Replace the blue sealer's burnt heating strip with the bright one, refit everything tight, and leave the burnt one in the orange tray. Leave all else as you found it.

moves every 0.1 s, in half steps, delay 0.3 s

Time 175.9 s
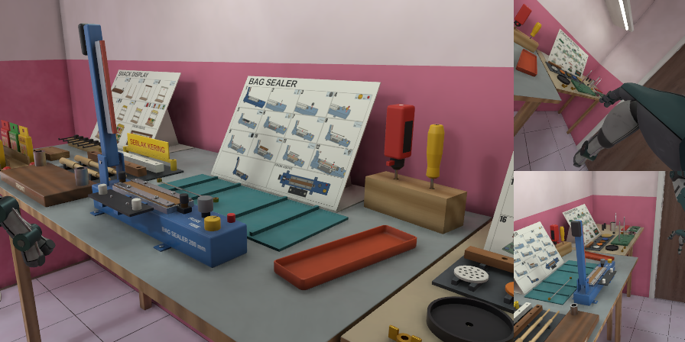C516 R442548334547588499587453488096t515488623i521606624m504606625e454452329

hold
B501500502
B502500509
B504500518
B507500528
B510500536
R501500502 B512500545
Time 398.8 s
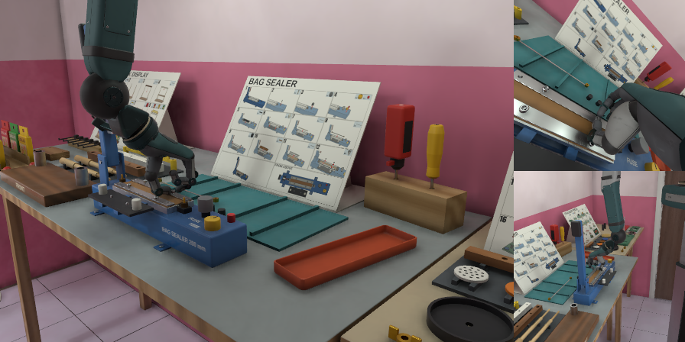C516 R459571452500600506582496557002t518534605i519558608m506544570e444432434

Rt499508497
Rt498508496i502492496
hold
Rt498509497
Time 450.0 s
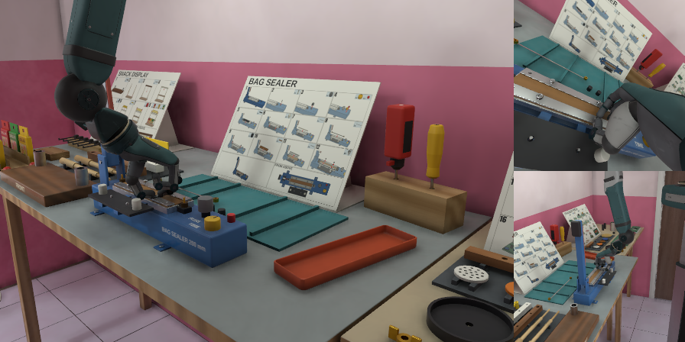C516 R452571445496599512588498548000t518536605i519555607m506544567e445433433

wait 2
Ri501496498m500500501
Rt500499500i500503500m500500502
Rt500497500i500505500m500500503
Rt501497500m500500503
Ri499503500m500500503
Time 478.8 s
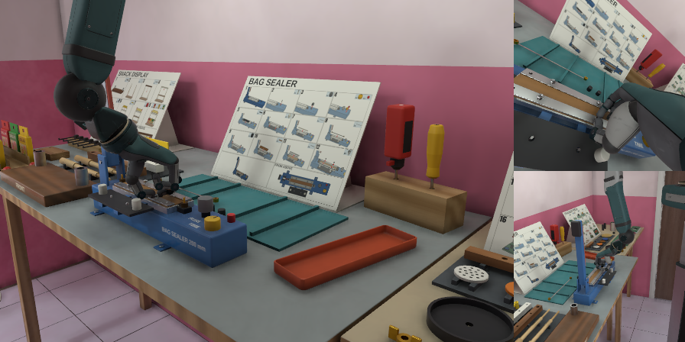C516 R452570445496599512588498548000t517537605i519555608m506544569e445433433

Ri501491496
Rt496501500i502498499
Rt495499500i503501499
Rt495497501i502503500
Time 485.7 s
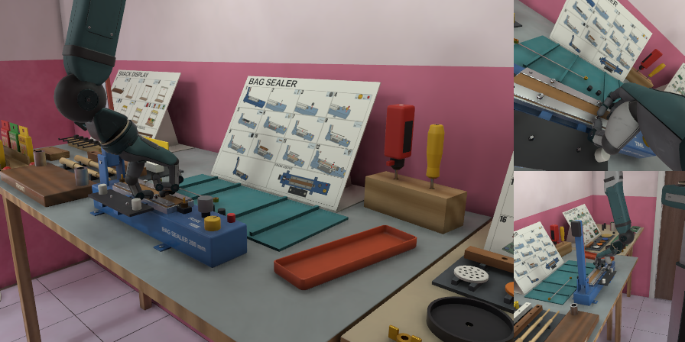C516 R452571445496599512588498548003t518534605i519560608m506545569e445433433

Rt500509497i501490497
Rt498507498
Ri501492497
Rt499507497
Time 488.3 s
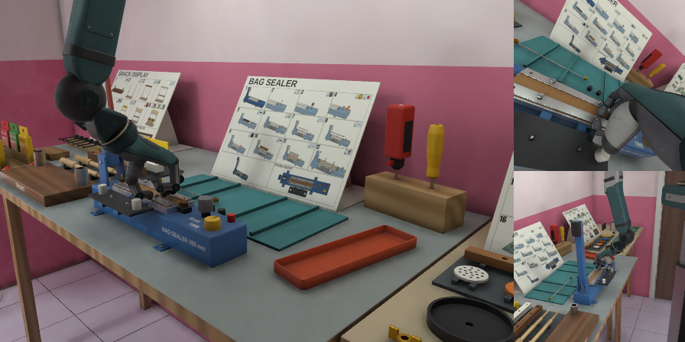C516 R452570446496599512587498549005t518533606i518562608m506543574e444433433

R448500553494472501500
R452506549494474501500
R461516540494480501500
R473522526496486502500
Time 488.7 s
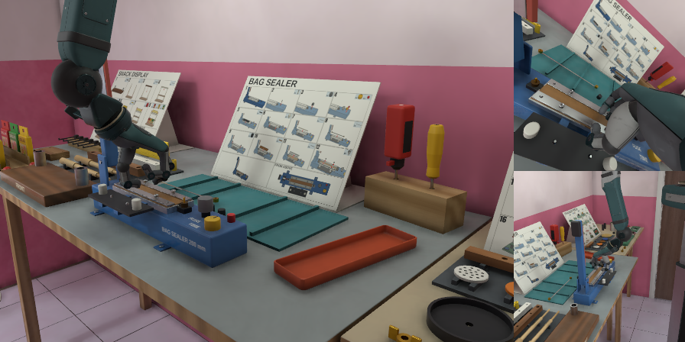C516 R445566453494600507580500560011t517528607i517566608m506543574e439427440

R486520513
R495514504
R499510503
R500508500
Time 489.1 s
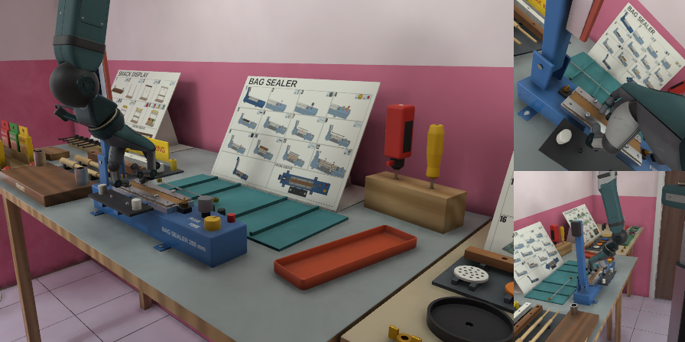C516 R437569460493600502570503571012t517528607i517566608m506543574e432429446

hold
R499504498500500500500
hold
hold
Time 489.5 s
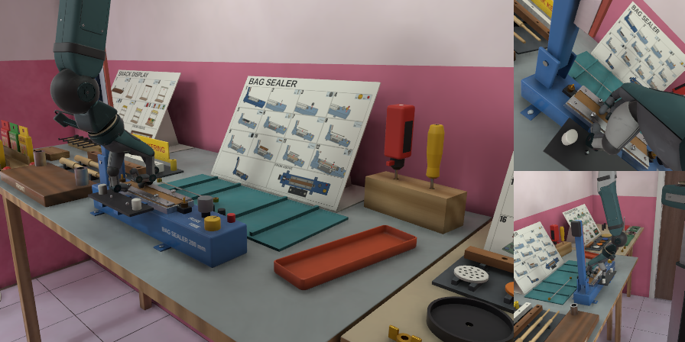C516 R437571461493600502570503572011t517528607i517565608m506543574e431431447

Rt500505500i500496501
hold
Ri500495500
Ri500495500
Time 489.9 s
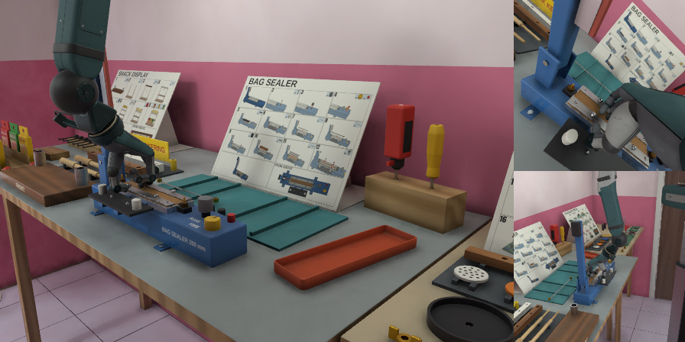C516 R437571461494600503570502572011t517528607i517565607m506543574e431431447

Rt500497500i501495500
Rt500497499i501495500
Ri501495499
Ri500495500
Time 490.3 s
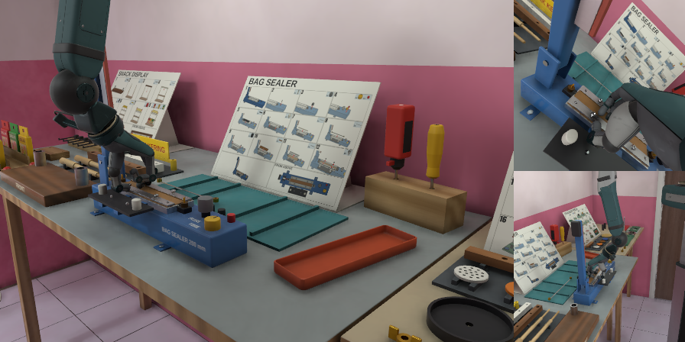C516 R437571461494600503570502572005t517532607i518561608m506543574e431431447

Ri500495500
Rt500502500i500499499
Rt501504499i501497498m500500498
Rt501506498i501495496m500500497
Rt501506497
Ri501493496m500500497
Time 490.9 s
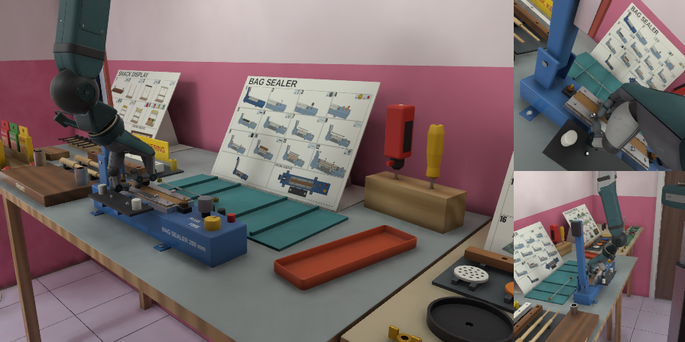C516 R437571461494600503570502572006t517529606i518557609m506543574e431431447

R500504500m500500497
Rm500500497
Rm500500497
hold
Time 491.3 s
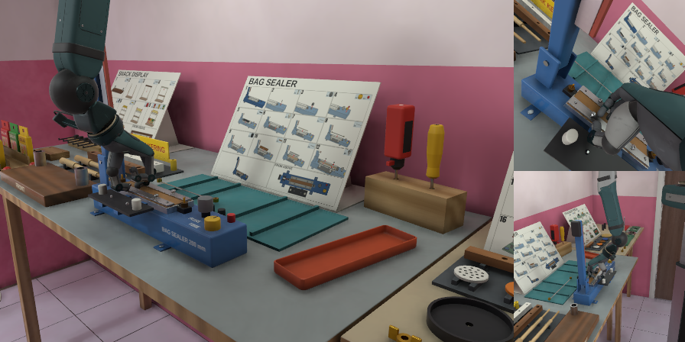C516 R437571461494600503570502572004t518532607i518558608m506543570e431431447

Rt500504497m500500497
R500502500
R500500500m500500497
R500496500
R502492499
R502490499m500501499
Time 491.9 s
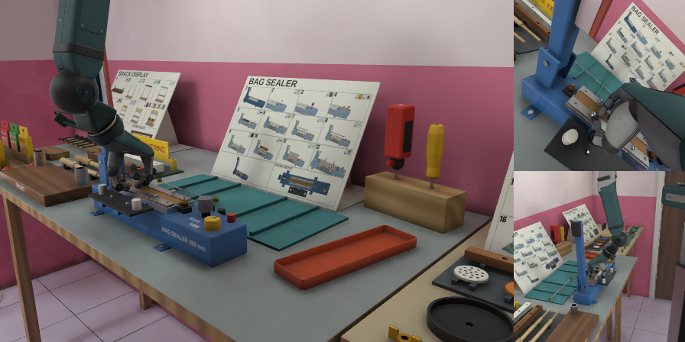C516 R437571461494600503570503572004t518532607i518558608m507544566e431431447

R500492500
R500494500
hold
hold
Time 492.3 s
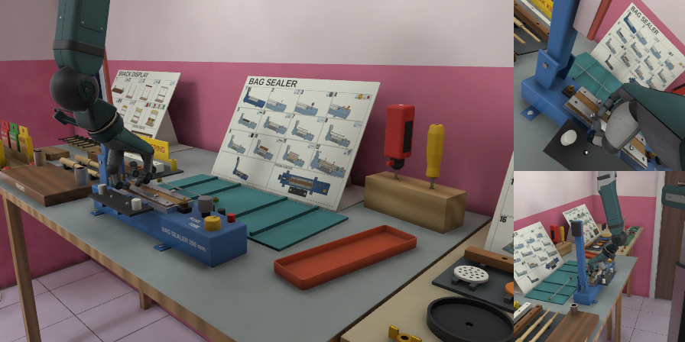C516 R437570461493600502570503572004t518532607i518558608m507544564e431430447

hold
R498500496
R496500495
R496500495
hold
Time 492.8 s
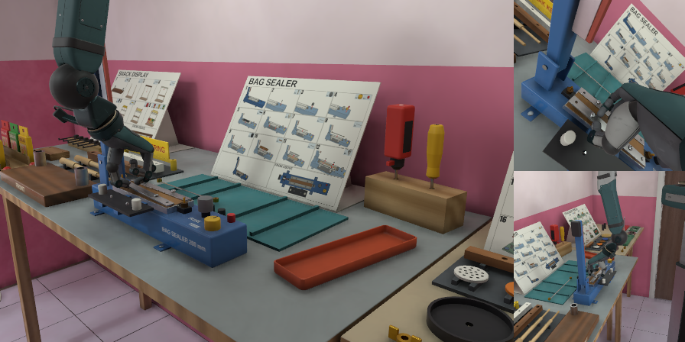C516 R437569461493600502570503572004t518532607i518558608m507544563e431429447

hold
R500502500
R500504500
hold
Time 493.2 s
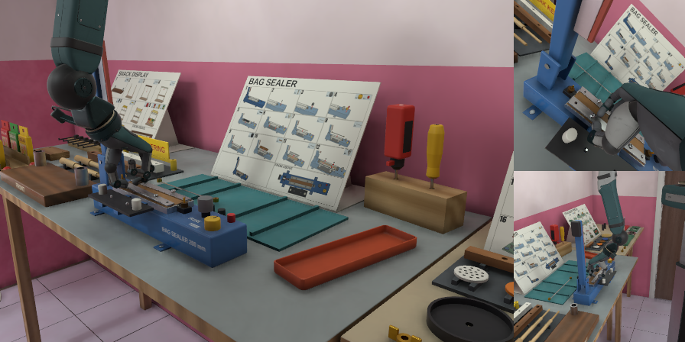C516 R436569460493600502570503572004t517532607i518558608m507544563e431429447

hold
hold
hold
Rt500502498i501496498
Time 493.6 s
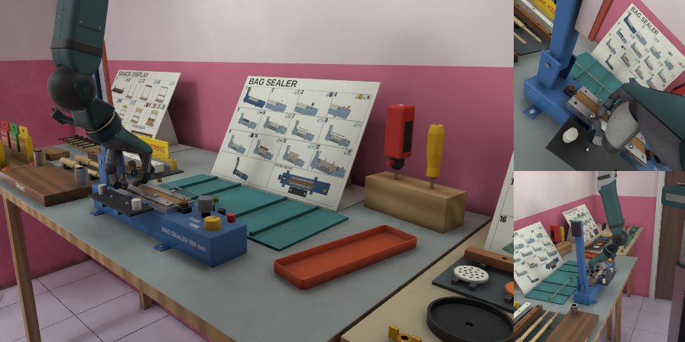C516 R436570460493600502570503572004t517532607i518558608m507544563e431430447

Rt500500499i500499500
Rt500498500i500502500
Rt500495501i500504500
Rt500493501i499508499m500499503
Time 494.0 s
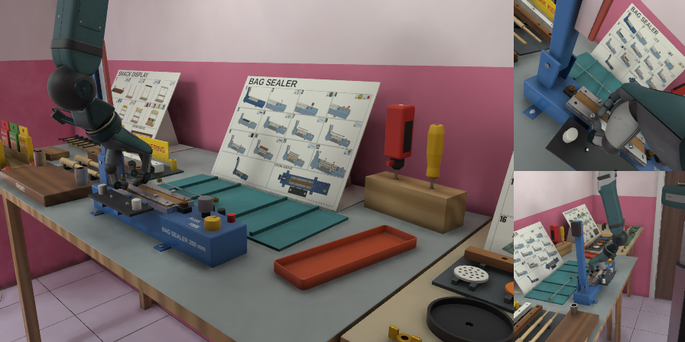C516 R436570460493600502570503572004t518532607i518559608m507544563e431430447

Rt500497500m500500506
Rm500500506
Ri500501500m500500506
Rm500500505
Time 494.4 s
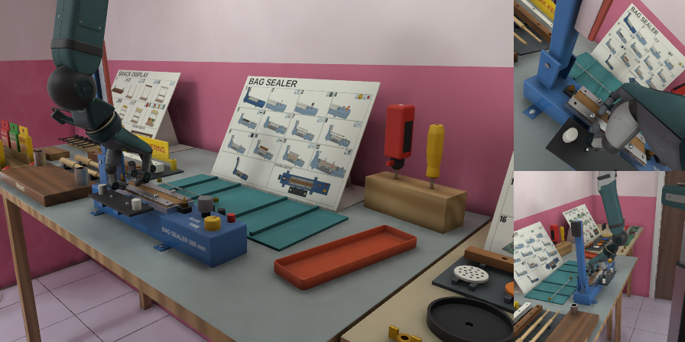C516 R436570460493600502570503572012t517527607i518564608m507544565e431430447

Rm500500504
hold
hold
R509500491499500498500m500500501
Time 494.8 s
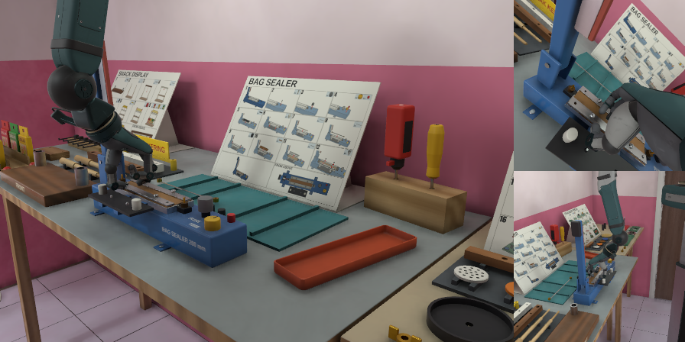C516 R436570460493600502570503572013t517527607i517566608m507544572e431430447

R518498483498500496500
R524498476496500495500
R525500473496500495500
R520508477496500495500
R515512484496500497500
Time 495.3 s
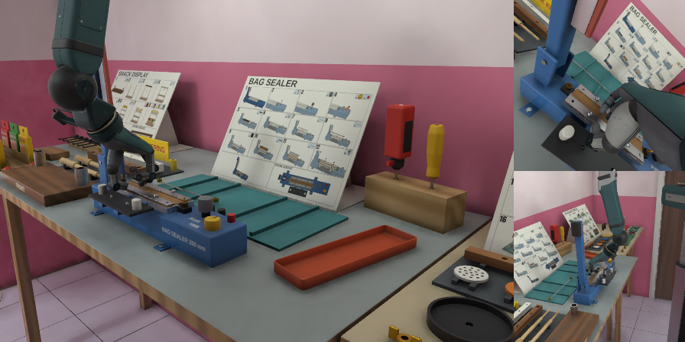C516 R438570459495600502570503572013t518527607i518566608m507544574e432430445

R507508492
R503504496
hold
R502500499
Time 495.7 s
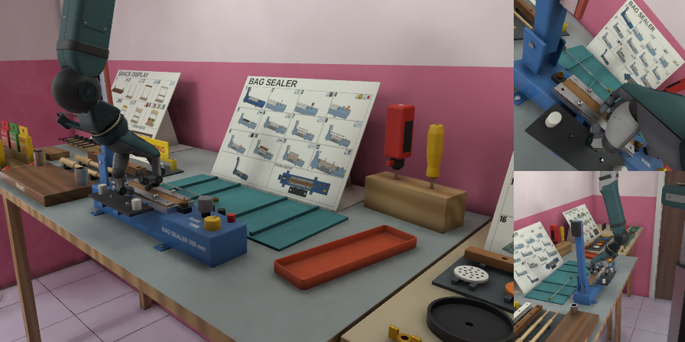C516 R442571454497600499570503571013t518527607i518566608m507544574e436431442

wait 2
Rt500505499i500495500
hold
Rt500505500
Ri501495500
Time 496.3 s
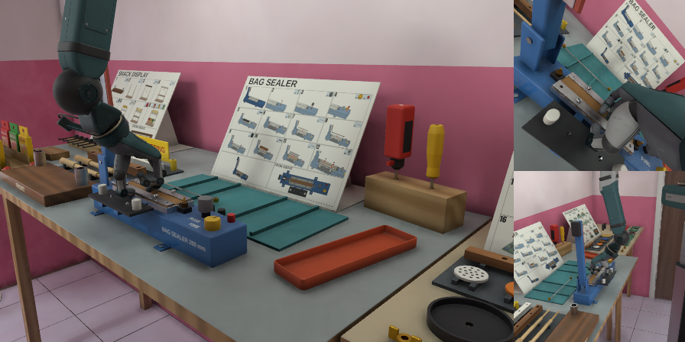C516 R442571454498600498570503571012t517528607i518566608m507544574e436431442

Ri501495500
Rt500496500i501495500
Rt500499499i500499499
Rt500503498i500498498m500500497
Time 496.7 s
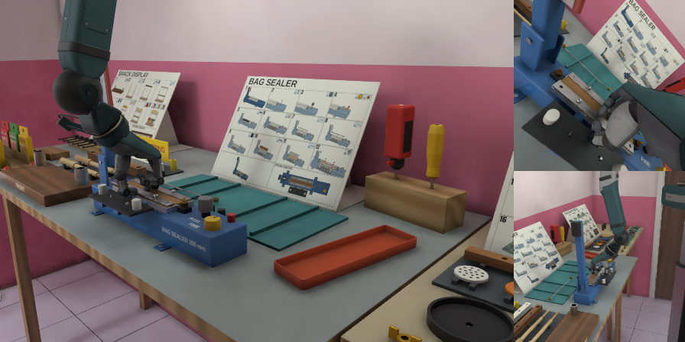C516 R442571454498600499570503571005t517533607i518561608m507544574e436431442

Rt501508497i501494497
Ri501494497m500500497
Ri501493497m500500497
Rm500500497
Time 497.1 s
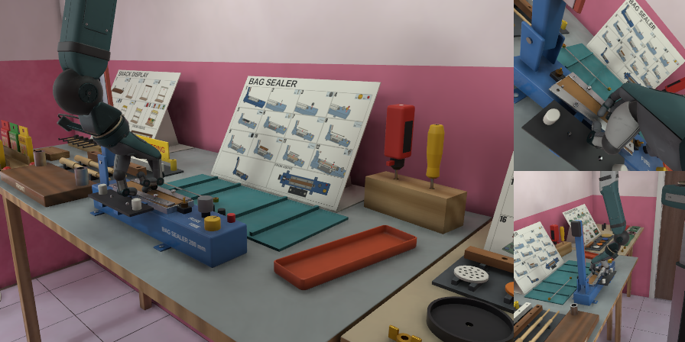C516 R442572454498600498570503571005t517532606i518559607m507544573e436431442

Rm500500497
Rm500500497
R500498500
R500496500m500500497
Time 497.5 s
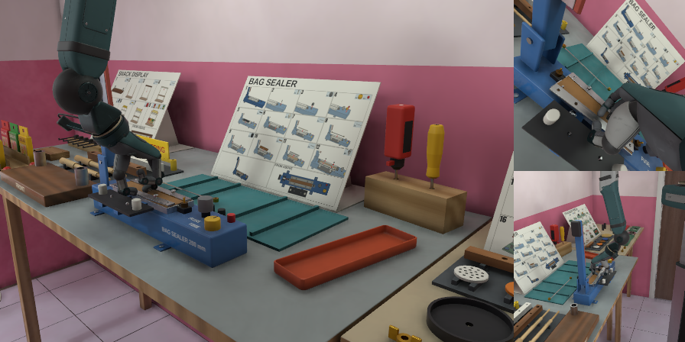C516 R442571454498600498570503571004t517532607i518559608m507544569e436431442

R500494500
R500494500m500500497
R500494500
R500492500
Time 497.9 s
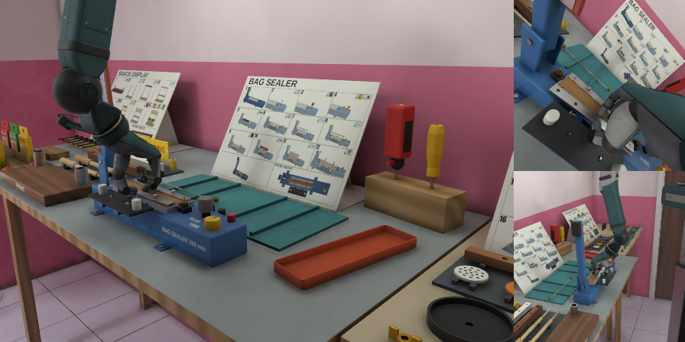C516 R442571454498600498570503571004t517532607i518559608m507544566e436431442

R500492500m500501499
R500492500
hold
hold
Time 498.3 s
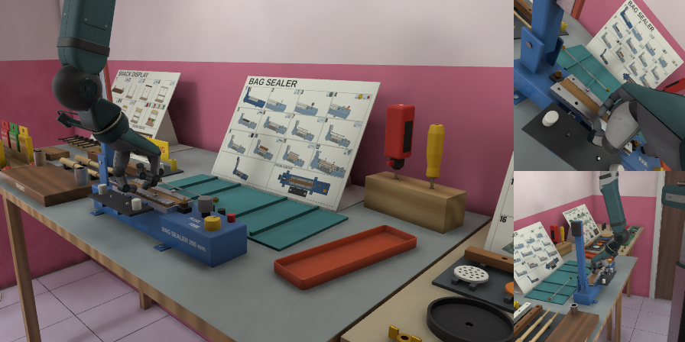C516 R442569454497600498570503571004t517532607i518559608m507544563e436429442

hold
R500498500
hold
R500496500
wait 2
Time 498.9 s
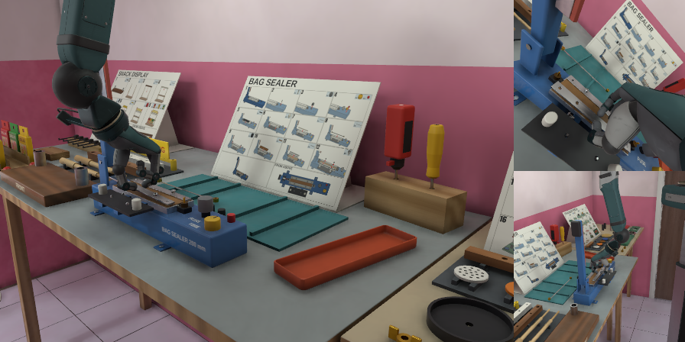C516 R442569454497600498570503571004t517532607i518559608m507545563e436428442

hold
hold
R500500500
R500502500
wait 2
R501500497
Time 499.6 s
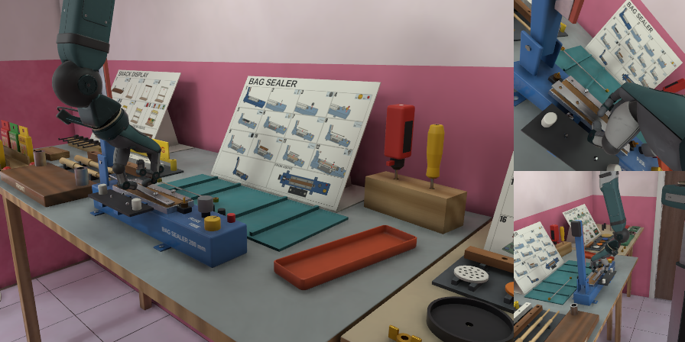C516 R443568454497600499570503571004t517532607i518559608m507545563e436428442

R501498497
hold
R500496500
R500496500
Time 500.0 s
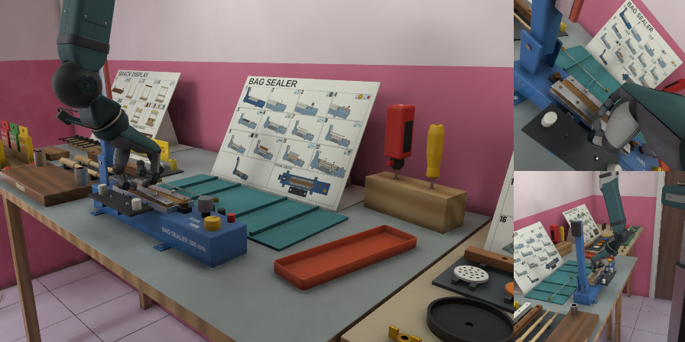C516 R443569454498600498570503571004t518532607i518559608m507545563e436428442

hold
hold
hold
hold
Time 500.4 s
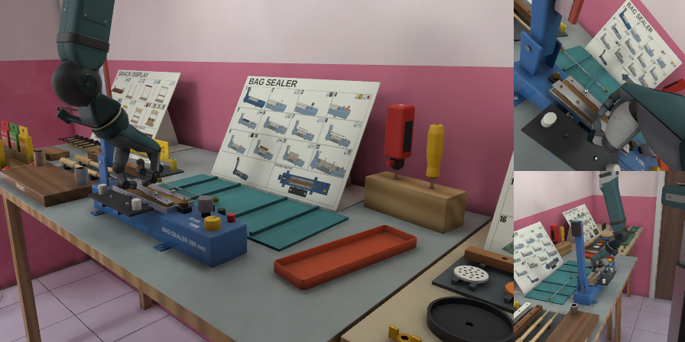C516 R443568454498600498570503571004t518532607i518559608m507545563e436428442

R500502500
R500504500
R500504500
hold
R501500502
R501498502
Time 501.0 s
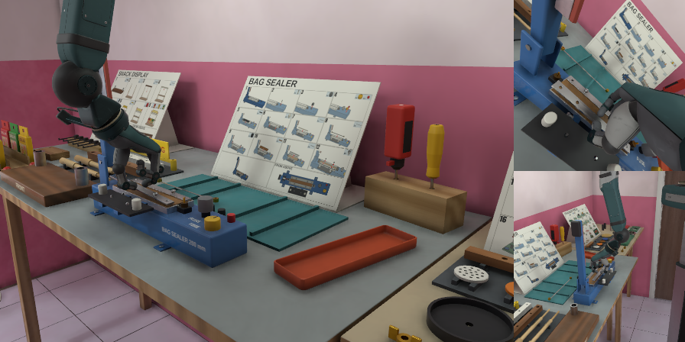C516 R442569454498600498570503571004t518532607i518559608m507545563e436428442

R501496502
hold
R498496501
hold
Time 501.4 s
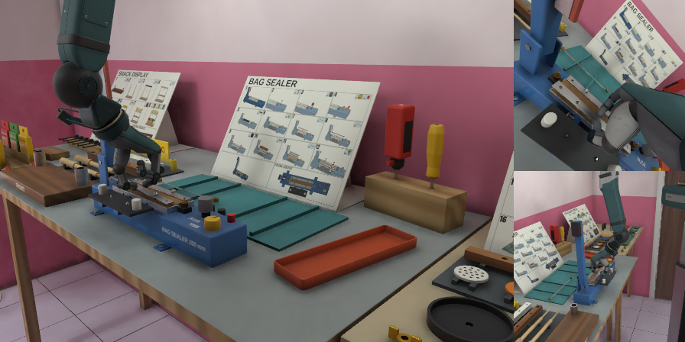C516 R443569454497600498570503571004t518532607i518559608m507545563e436428442

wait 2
R500500500
hold
R500502500
hold
R499502498
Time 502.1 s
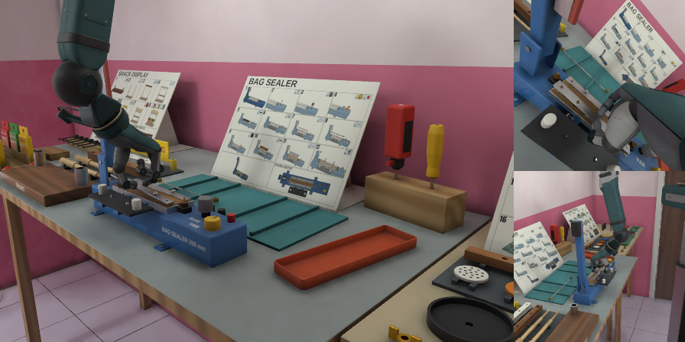C516 R443568454497600499570503571004t518532607i518559608m507545563e436428442

R498500496
R498498496
R499496498
R499496498
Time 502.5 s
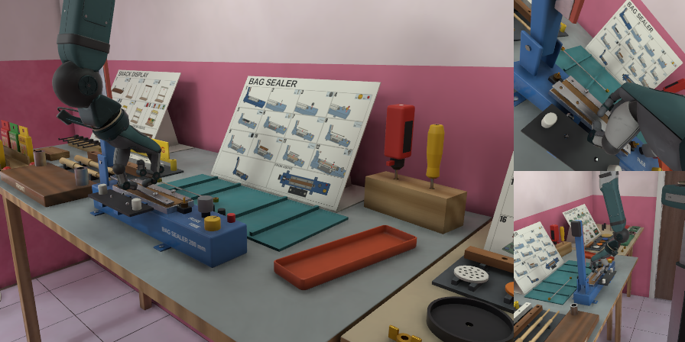C516 R442569454498600499570503571004t518532607i518559608m507545563e436428442

R499496498
hold
R500498500
hold
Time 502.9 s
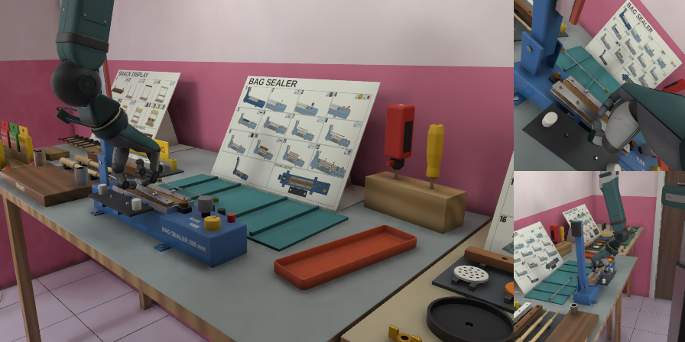C516 R442568454498600499570503571004t517532607i518559608m507545563e436428442

hold
R500502500
hold
R500504500
hold
R502502499t500506496
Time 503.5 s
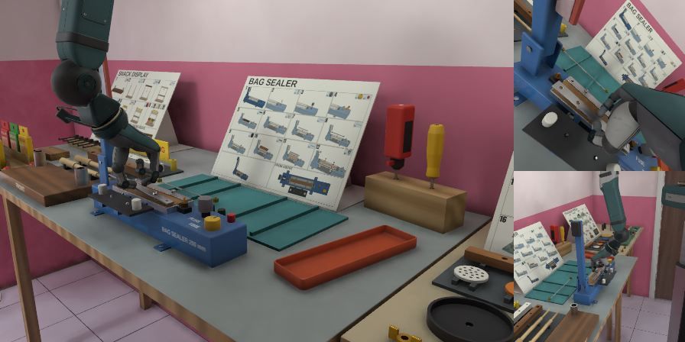C516 R442568454498600498570503571004t517532607i518559608m507545563e436427442

R504500498
R504498498
R504496498
R502496499
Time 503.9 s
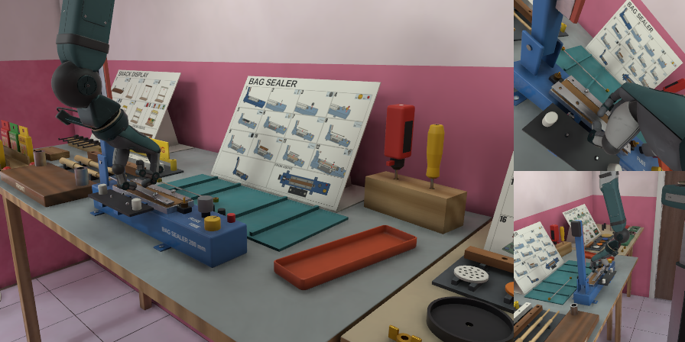C516 R442569454498600498570503571004t517533607i518559608m507545563e436428442

R502496499
hold
hold
hold
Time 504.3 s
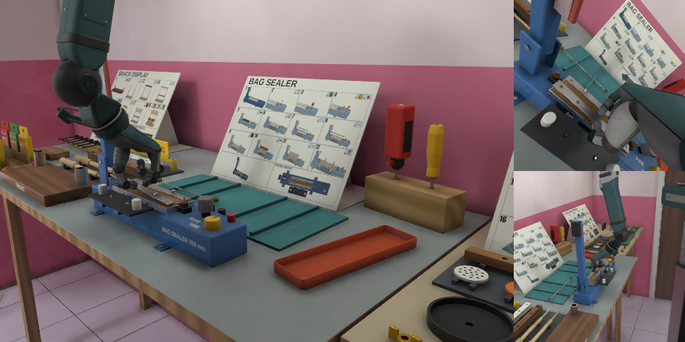C516 R443568454498600498570503571004t518533607i518559608m507545563e436427442

R500500500
R501502502
R501504502
R501504502
R501504502
R502504504
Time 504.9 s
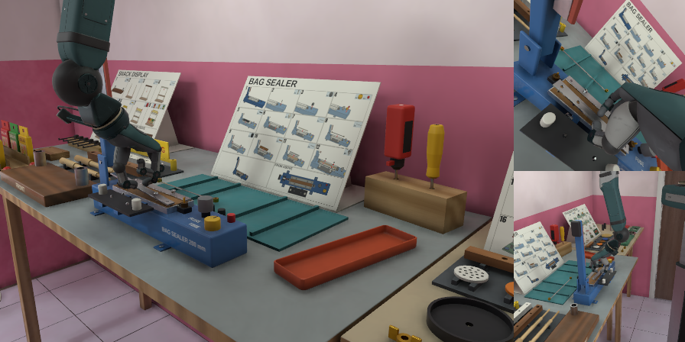C516 R443568454498600498570503571004t518533607i518559608m507545563e436427442

R501502502
hold
hold
R500500500
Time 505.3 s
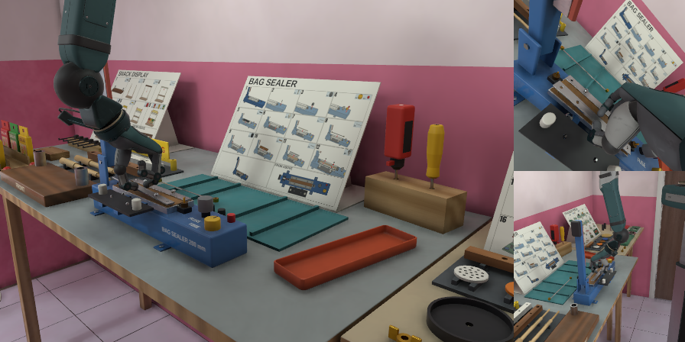C516 R443569454498600498570503571004t518533607i518559608m507545563e436428442

R498502501
hold
hold
R500500500t501504499i501496499
